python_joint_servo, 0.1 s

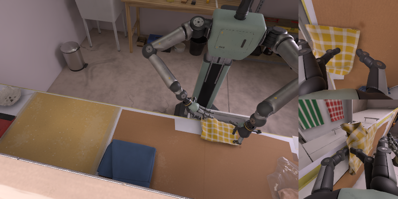R joints 65 57 -101 110 -22 2 44, 473 -85 867, 18 72 -67, -3 68 73, 0, tips 0 -7 146, 23 83 144, 0 10 148, -23 85 142. L joints 96 23 -116 80 -60 15 -29, 597 119 913, -2 -15 -99, 100 4 -3, 40, tips 0 30 145, 23 -100 132, 0 -28 146, -23 -101 131. Torso joints 788. Base. Camera 1230 -285 1979, -59 -14 -79, -23 97 1
right.servo_j([1.128, 0.994, -1.762, 1.925, -0.378, 0.036, 0.760])
right.gripper.move(0.000)
right.move_thumb(0.000, -0.007, 0.146)
right.move_index(0.023, 0.083, 0.144)
right.move_middle(0.000, 0.010, 0.148)
right.move_ring(-0.023, 0.085, 0.142)
left.servo_j([1.670, 0.408, -2.022, 1.388, -1.055, 0.261, -0.507])
left.gripper.move(0.040)
left.move_thumb(0.000, 0.030, 0.145)
left.move_index(0.023, -0.100, 0.132)
left.move_middle(0.000, -0.028, 0.146)
left.move_ring(-0.023, -0.101, 0.131)
torso.move(0.788)
base.move(0.000, 0.000, 0.000)

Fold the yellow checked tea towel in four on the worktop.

right.servo_j([1.183, 0.992, -1.783, 1.942, -0.412, 0.031, 0.762])
right.move_thumb(0.000, 0.018, 0.130)
right.move_index(0.023, 0.089, 0.140)
right.move_middle(0.000, -0.028, 0.123)
right.move_ring(-0.023, 0.085, 0.143)
left.servo_j([1.695, 0.438, -1.999, 1.438, -1.076, 0.249, -0.457])
left.move_index(0.023, -0.103, 0.128)
left.move_ring(-0.023, -0.103, 0.129)
